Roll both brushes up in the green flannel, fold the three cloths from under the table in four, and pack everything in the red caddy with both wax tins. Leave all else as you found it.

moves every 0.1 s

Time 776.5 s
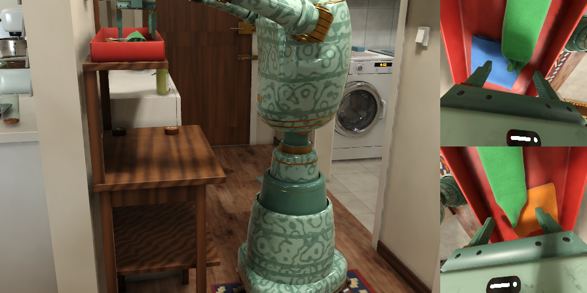C519 R425534659498600499402497481088e475500709 L436535609497600499598503519088e502497582

R507477505499502506500 L508475498499498505500
R510479507499503506500 L511478498499497506500
R508487506499503504500 L510486499500498505500
L505495500500499502500
hold
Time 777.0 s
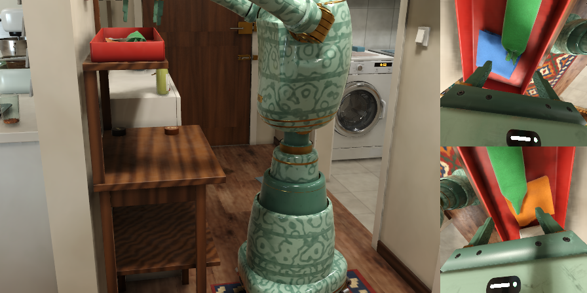C519 R428525661490599498402489485088e475494716 L440525608489599498597511522088e507492577

hold
R501501500
hold
R503500500
R502501500 L501501500
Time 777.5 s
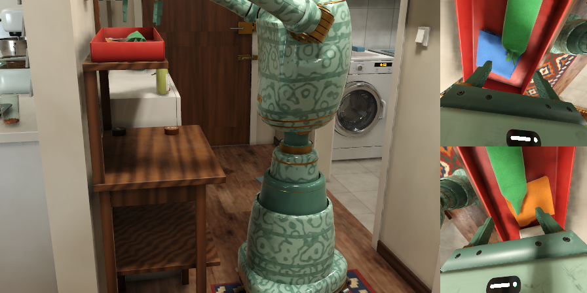C519 R428526661490599498402490485088e475494716 L439526608489599498597511522088e507492578

R502501500
hold
hold
hold
R503500504499503501500 L505501500500498500500
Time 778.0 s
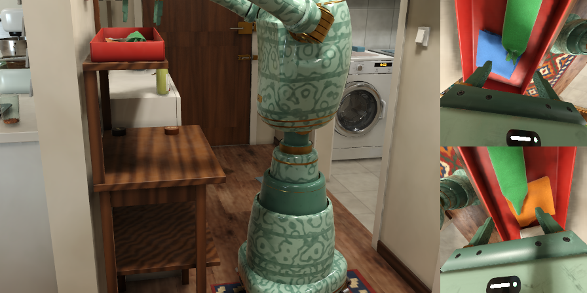C519 R429526661490599498402490485088e475494716 L439526608489599498597511522088e507492578

R506500508499506501500 L509501499500496501500
R508500511498509502500 L512500499500495501500
R509501511498510502500 L513499499501495501500
R509501512498511502500 L514500499501494501500
R510501513497512502500 L514501498501493501500
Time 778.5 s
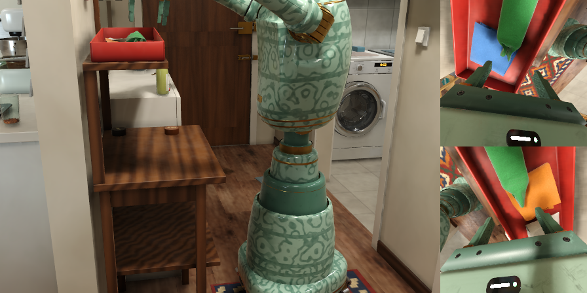C519 R432525665487599497401487498088e475492727 L444525608488599498595512530088e511491572

R511500513497513502500 L515501497501493501500
R511500514497514502500 L516501497501493501500
R511500515497515502500 L517501497501492502500
R511501515497515502500 L517501497501491502500
R511501515497516502500 L518501497501491501500
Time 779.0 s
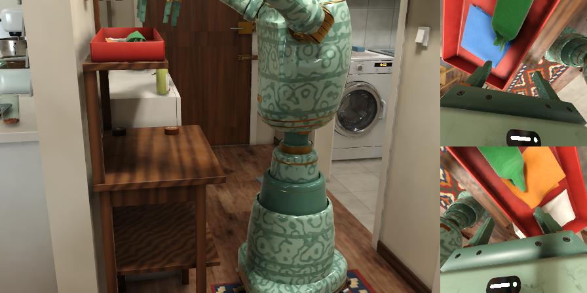C519 R438525672481598495405483527088e477488739 L453526606485599497588515544088e518489565

R511501516497516502500 L518501496501491501500
R510501516496516502500 L518501495501491501500
R510501515496517502500 L518501495501491501500
R510501515496517501500 L517501496501491501500
R510501515496517501500 L517502495502491501500
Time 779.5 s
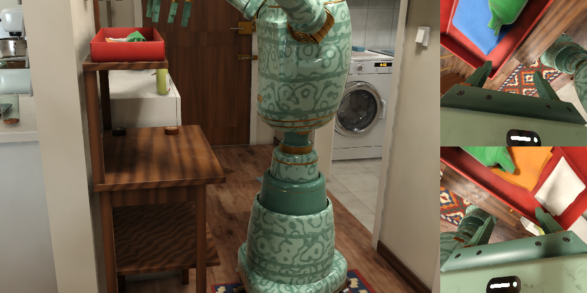C519 R443525680476597495418482555088e481485749 L462526604483598496579516559088e525487560

R509501515495517500500 L517502495502491501500
R509502514495517500500 L517504494502491500500
R509503514495516500500 L516505494501491500500
R509502513495516500497 L516506494501491500500
R508503513496516500497 L515507494502491500500
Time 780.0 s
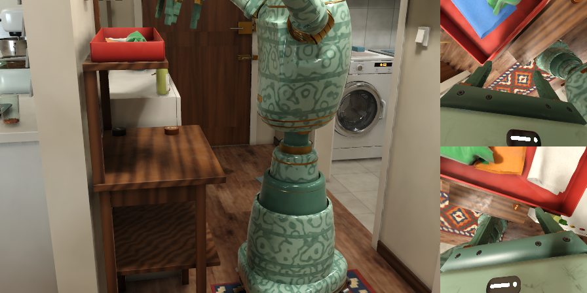C519 R447526688473596493439488578087e486483758 L470527601482598496568515571088e532487554

R508503512496515500500 L515508494502491500500
R507503512496514500500 L514508494501492500500
R506503511496514500500 L513508494501492500500
R506503511496514500500 L512508494502492500500
R505503509496513501500 L511508494502493500500
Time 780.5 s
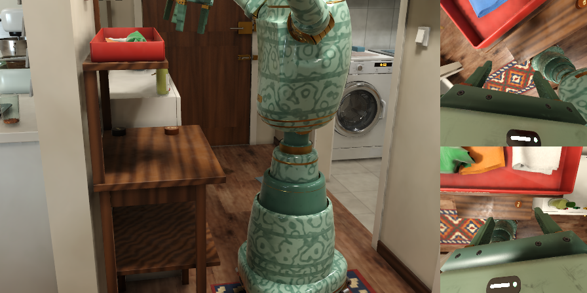C519 R451527693471596493462495592085e490481764 L477531597482598496557513581088e539489550

R505503508497511501500 L511507495501494500500
R504503508498510500500 L510507496501494500500
R504503507497509500500 L508507496501495500500
R503503506497508500500 L507506496501496500500
R502502504499505500500 L504504497500497500500
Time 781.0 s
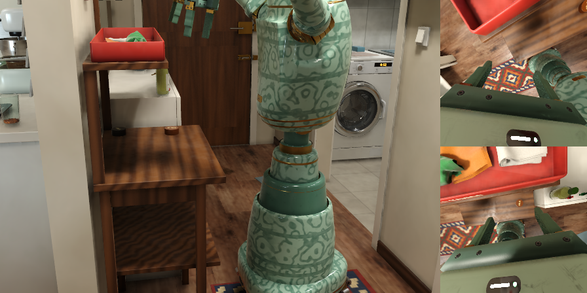C519 R453528697469595493477500597085e493481768 L481534595482598497549512586088e543491547

L502502499
hold
hold
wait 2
R499502500 L499501500
hold
